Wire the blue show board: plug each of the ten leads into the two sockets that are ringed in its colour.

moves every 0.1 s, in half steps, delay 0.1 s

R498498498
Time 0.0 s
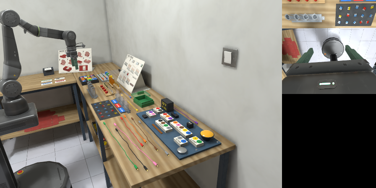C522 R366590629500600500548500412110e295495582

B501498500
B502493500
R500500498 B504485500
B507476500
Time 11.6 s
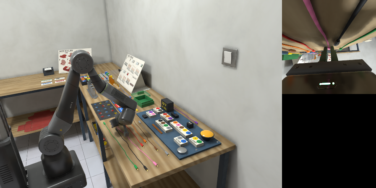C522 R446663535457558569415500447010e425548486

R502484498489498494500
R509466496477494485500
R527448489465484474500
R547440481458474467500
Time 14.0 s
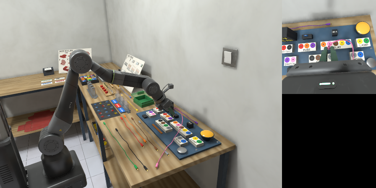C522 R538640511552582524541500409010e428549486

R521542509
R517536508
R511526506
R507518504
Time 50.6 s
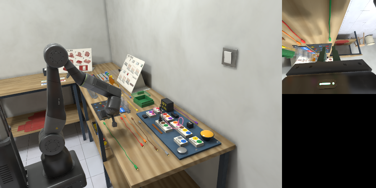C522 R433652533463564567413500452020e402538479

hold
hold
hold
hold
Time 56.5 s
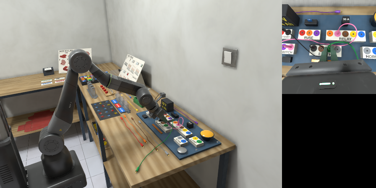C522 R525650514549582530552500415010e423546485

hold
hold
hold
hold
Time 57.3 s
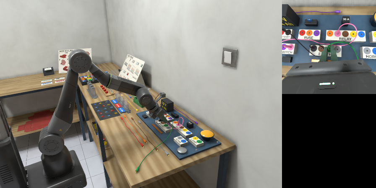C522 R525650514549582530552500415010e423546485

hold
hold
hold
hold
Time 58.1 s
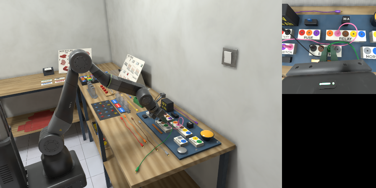C522 R526652514549582530552500415010e424547486

R497514497
R498520498
R498528500
R498532500
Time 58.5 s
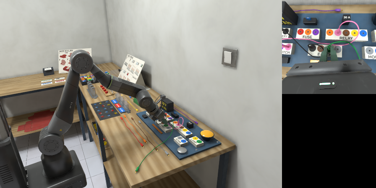C522 R526654514550581531552500415010e425548486

R498530500
R498520500497500503500
R498512500
R498502500
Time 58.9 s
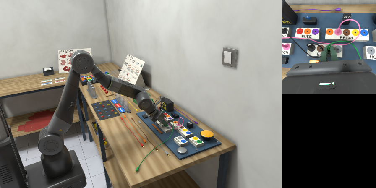C522 R526655514551580531552500415010e425548486

R498500498
hold
hold
R498500500500500500510
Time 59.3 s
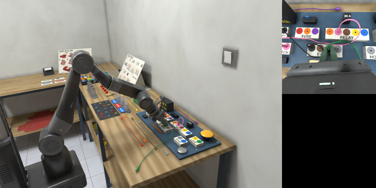C522 R526655514549582530552500415010e425548486

hold
hold
hold
hold
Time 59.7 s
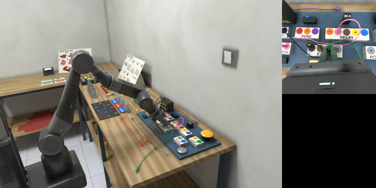C522 R526655514549582530552500415020e425548486

hold
R491486494
R480468488500500502500
R464442478497500503500
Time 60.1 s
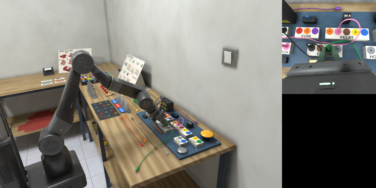C522 R525654513549582530552500415020e423546485

R449418469494500507500
R438408456491496514500
R434412443487492522500
R438432425479486530500
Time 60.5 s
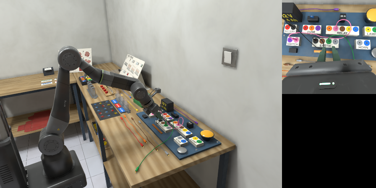C522 R514637506542587527554500416020e407539478

R443462404471476539500
R450492387466468544500
R458512383462464543500
R460522383459462540500
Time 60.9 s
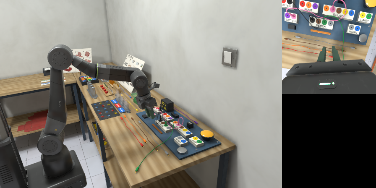C522 R502630485513598512568500427020e409539475

R460524383456462536500
R462526383454462533500
R463532386450464532500
R465542396447470530500
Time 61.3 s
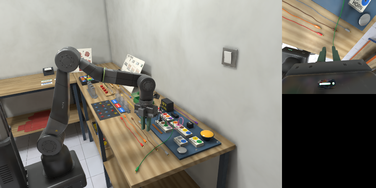C522 R494636461489598481586500448020e417542474

R470550412445476527500
R476556431448484524500
R484556450455492519500
R489548465464496515500
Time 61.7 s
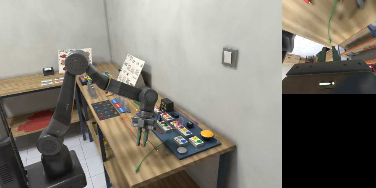C522 R489646444477580445592500462020e428548477

R491536476473498511500
R493524486482498506500
hold
hold
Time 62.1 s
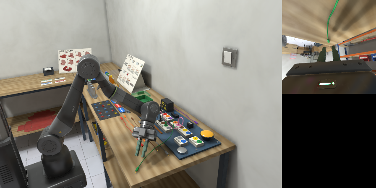C522 R487653439473568432593501463020e435553479

R498498500
hold
R495508493498498500500
R489524483496494501500
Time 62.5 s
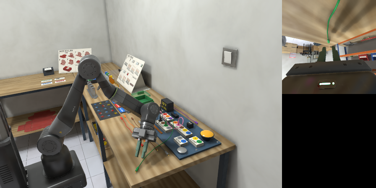C522 R487654439473567431593500464020e436553479

R485534476496494501500
R487534477496494501500
R488528479
R491522484498496500500
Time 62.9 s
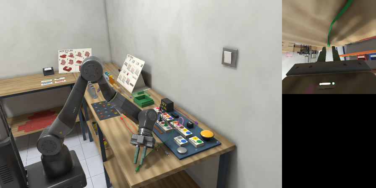C522 R485661434475565428595500467020e439555478

R492518488498498500500
R494512491
R495508493
hold
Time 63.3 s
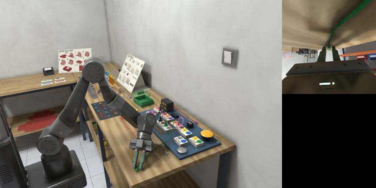C522 R484664432476564427595500468020e440556477

hold
R497504495500500500480
hold
hold
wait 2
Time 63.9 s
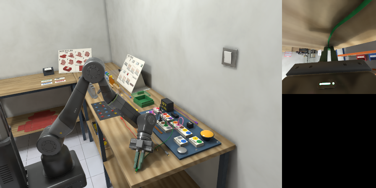C522 R484664432476564427595500468010e440556477

hold
R500494500509500498500
R505478503522502492500
R518454510536506485500
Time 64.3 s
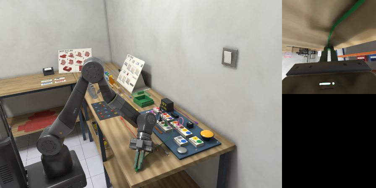C522 R485662432477570432595500468010e437554476

R537438518551512480500
R558434527558518476500
R576438535559524474500
R590442540555530471500
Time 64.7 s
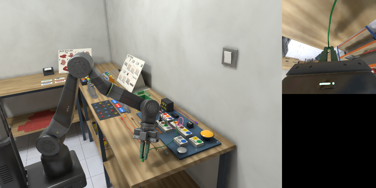C522 R496649437484593467590499456010e428547469

R596446541554532469500
R595448543552532466500
R597448543549532461500
R597448545548532459500
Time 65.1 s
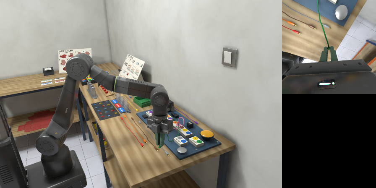C522 R517638446506600506577499436009e429548464

R597448545546532457500
R601456546542532456500
R604468549536532455500
R600496550529526461500
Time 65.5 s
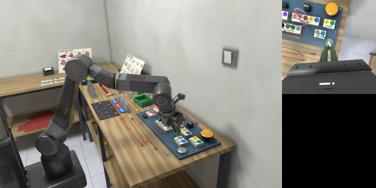C522 R539629456540587529560500420009e430549462

R588526549520518474500
R573550542510510484500
R556560536504504493500
R540560531
